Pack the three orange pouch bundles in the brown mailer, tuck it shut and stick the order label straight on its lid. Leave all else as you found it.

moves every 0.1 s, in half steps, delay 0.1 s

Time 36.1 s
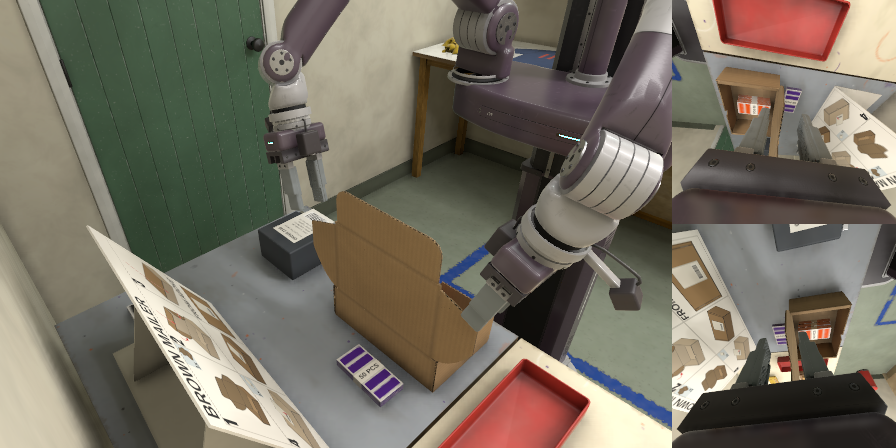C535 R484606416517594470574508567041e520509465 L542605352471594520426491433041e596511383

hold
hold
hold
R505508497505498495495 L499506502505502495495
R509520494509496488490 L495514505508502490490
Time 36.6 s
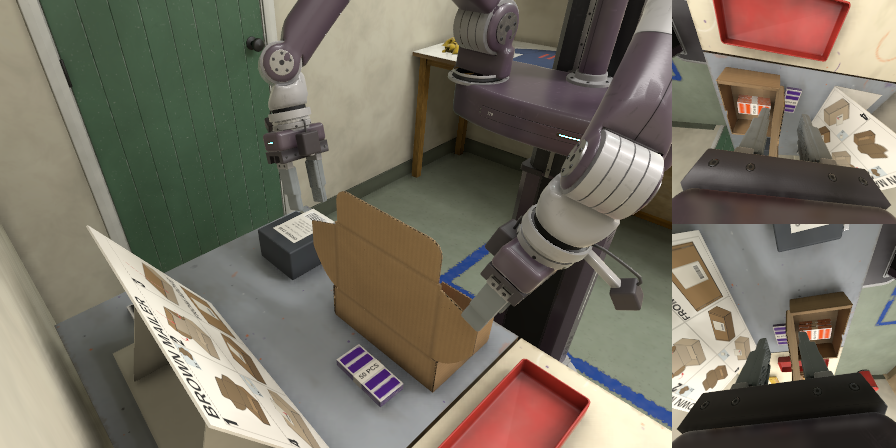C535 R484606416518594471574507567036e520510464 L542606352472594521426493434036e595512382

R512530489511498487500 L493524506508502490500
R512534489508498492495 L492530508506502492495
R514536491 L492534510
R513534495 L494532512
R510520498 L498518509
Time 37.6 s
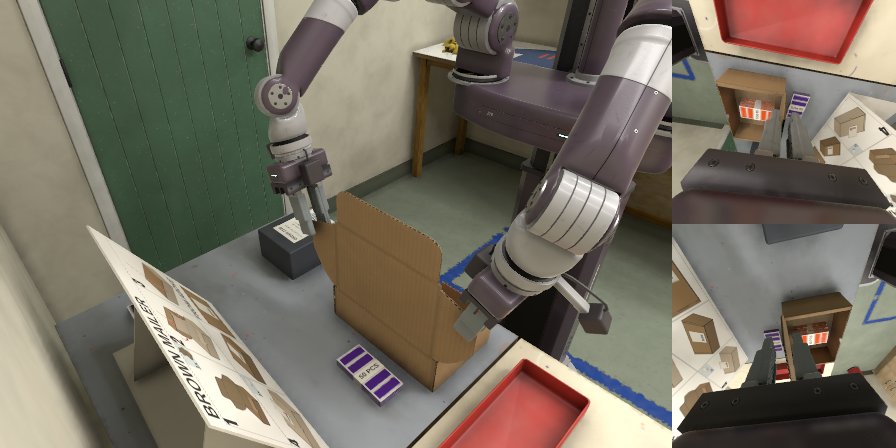C535 R487616412524594477573498568026e517519459 L539614354478594526424500434002e591520380

hold
R502498501500500498474
hold
R500498502500500500500
hold
hold
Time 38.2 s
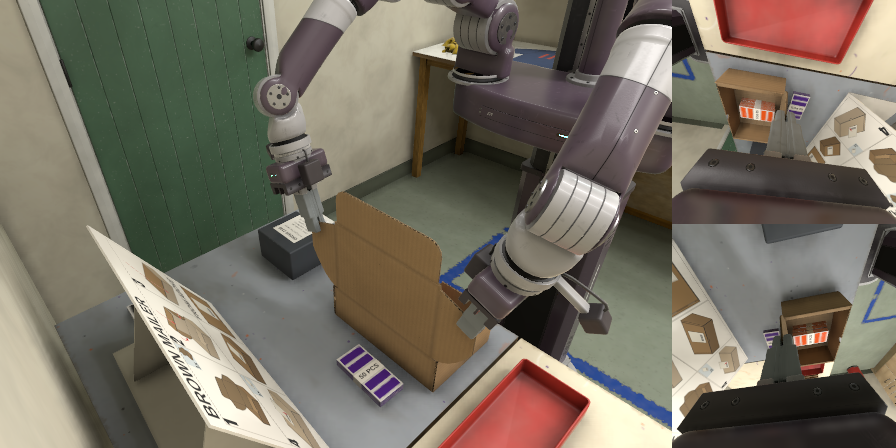C535 R487616412525594476573498568002e517519459 L539614354478594526425501434002e591520380

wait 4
L504500501
hold
hold
R503498503502508500500 L505498503500492500500
R506498507502516500500 L507498504500484500500
R511498510502526500500 L510498508500474500500
R513498511502532500500 L513498511502468500500
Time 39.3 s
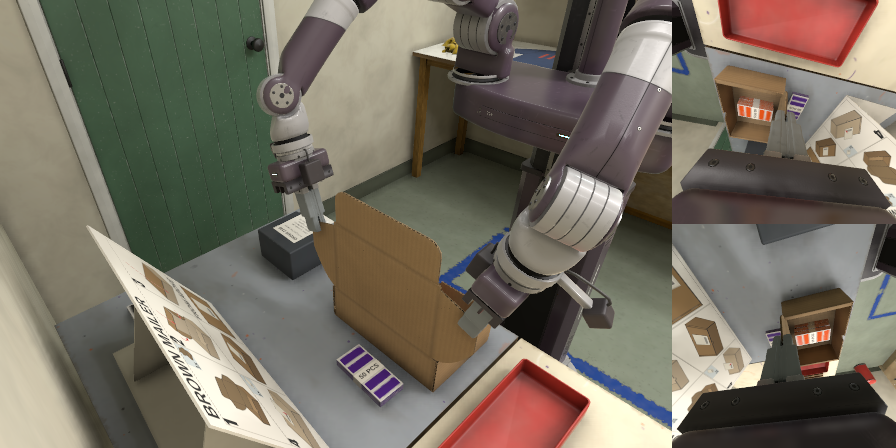C535 R488616413522594474580498560002e518517460 L540614355475594523432500427002e592517381

R514498509502536500500 L511498512501464498500
R514498509503536497500 L511498512501464498500
R514496507503538497500 L509498512500464498500
R516496507504536499500 L509498514500464498500
R516496507504536499500 L508498515501464498500
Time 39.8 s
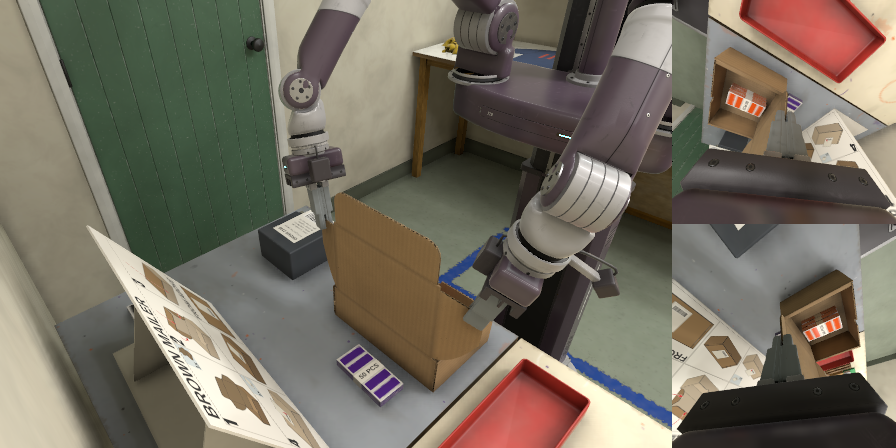C535 R492616415512594470596497528002e522511462 L542614358470594514462502408002e594512385

R516498507504536499500 L506498515501464498500
R515498505504538499500 L504498516500464498500
R517498502504538499500 L504498516500462498500
R517496502504536499500 L504498516500464498500
R516496500504536499500 L502498516500464498500
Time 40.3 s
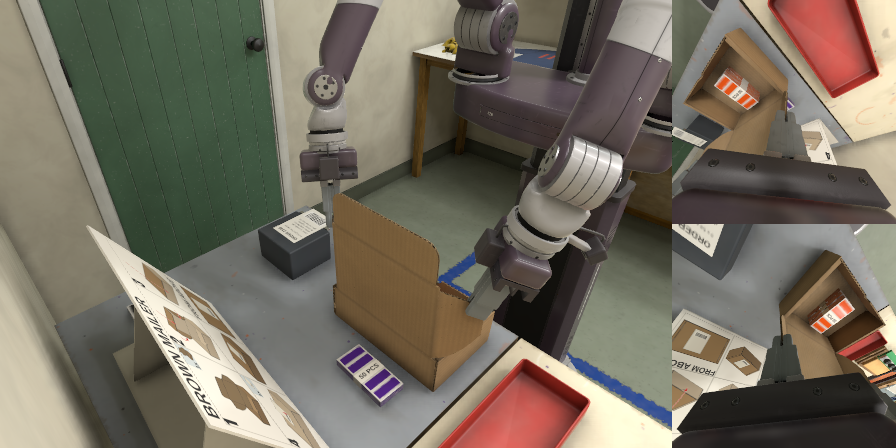C535 R495616415503595469600497499002e527507462 L543614361469595505491502400002e594507390

R516498498502536500500 L502498516500464498500
R518498498501536498500 L500498516500464498500
R518496498501536498500 L497498515500464498500
R516496496501536498500 L497498515500464498500
R515496494502536500500 L495498515500464498500
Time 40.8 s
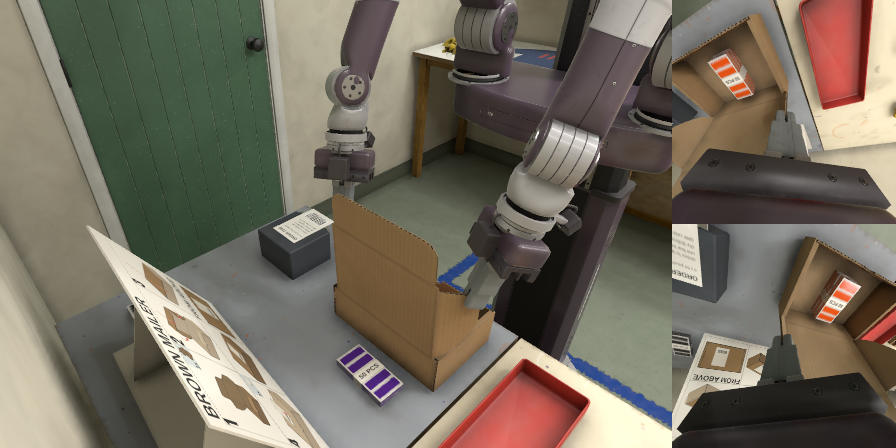C535 R499615414493596472594497466002e532503459 L543614365471595494524502403002e592504395

R515498494502536500500 L495498515500466498500
R515498492501536498500 L495498515500464498500
R514496491501534498500 L493498514500464500500
R513496493502530500500 L493498512500470500500
R511498495500524500500 L496498509498478500500
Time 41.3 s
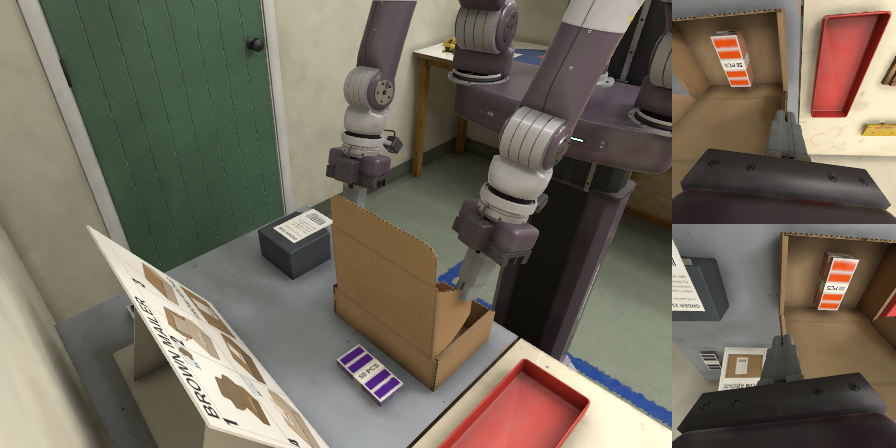C535 R502615412484596478579499438002e536501455 L541614369476596485553500415002e588502399

R512502506493510506500 L504502509494492508500
R514506515488496511500 L515506513489502515500
R517508521485490516500 L523510517486508518500
R518510523484490518500e509506510 L522510515484510518500e502502500
R515512519484488518500 L522512513482510519500
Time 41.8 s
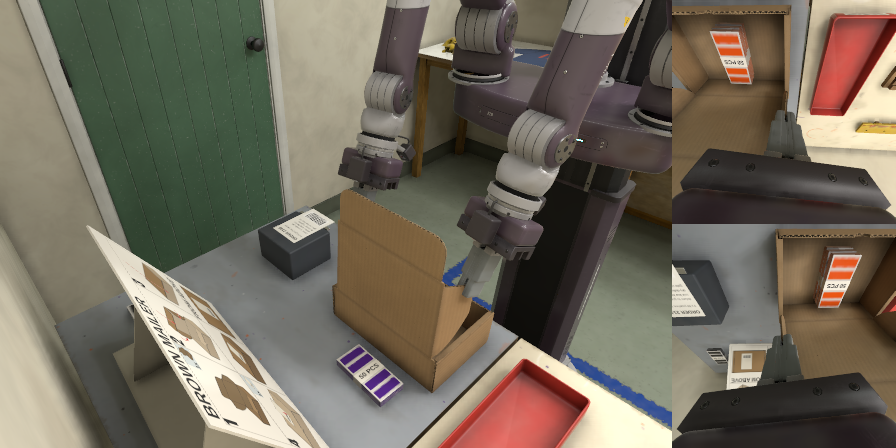C535 R505617415474591467580502441002e538501456 L544616371464590477551498414002e589501401

R516512517484490518500 L519514512482508519500
R517512512485502516500 L514514515484498518500
R521512510484512512500 L510512518488488517500
R522512507485518508500 L509512521491484516500
R522512505485518508500 L506512519493482516500
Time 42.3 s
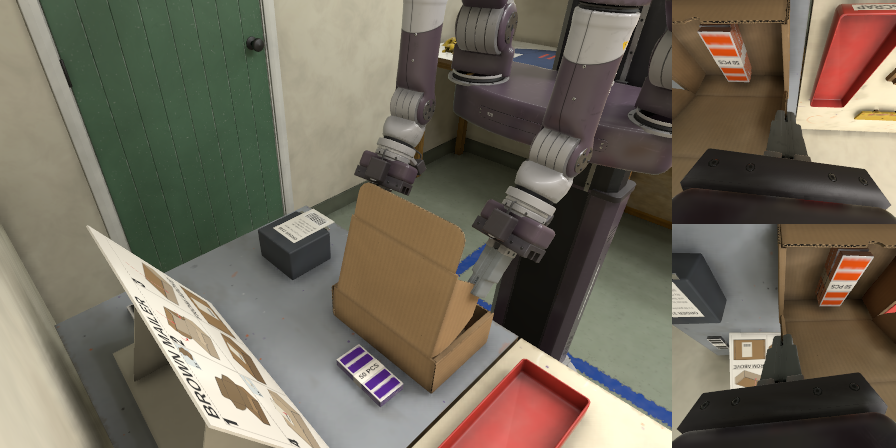C535 R509621418458579456576504435002e540506454 L548619375451579462557495418002e586505402

R519512504485518506500 L506514519495482515500
R519512502483518506500 L504514518496482517500
R519512502483518506500 L504512518496484517500
R519514502481516506500 L504514518494484518500
R518520506478510513500 L508520517488488521500
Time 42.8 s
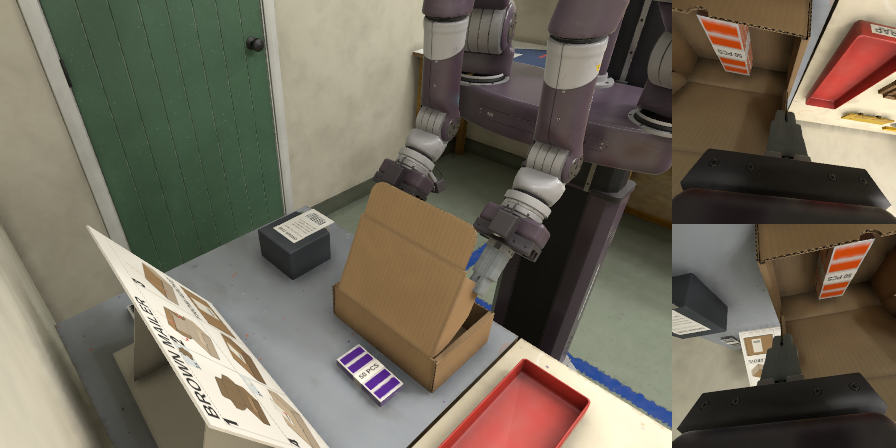C535 R513624419446570453565499424002e545514447 L549623379447569451568500427002e580514408

R519528510476506520500 L510528516484494526500
R517532512477500524500 L514532515479500525500
R515532513479496523500 L515530513477504524500
R511526514485492522500 L515526511477508518500
R509520514490492521500 L512520506482508510500
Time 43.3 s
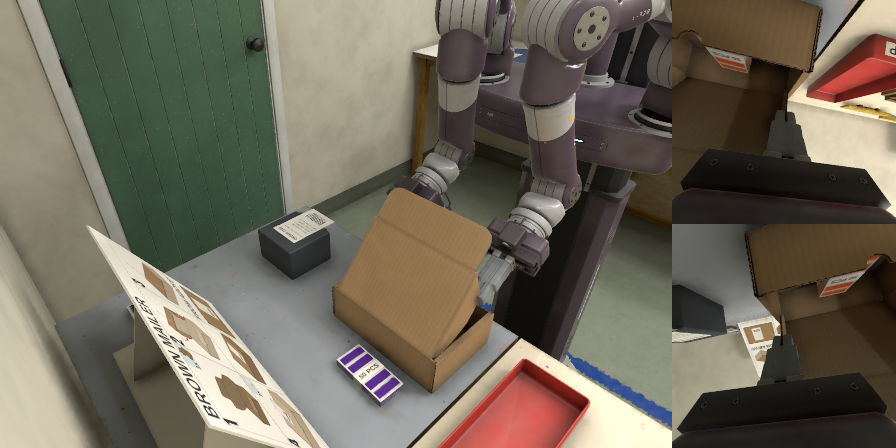C535 R516631422434546441567500425002e549536441 L552630381434545440567500426002e573537411

R506512509496494511500 L507510503489506505500
L502504501
L500500502
hold
R500498502500500500500
hold
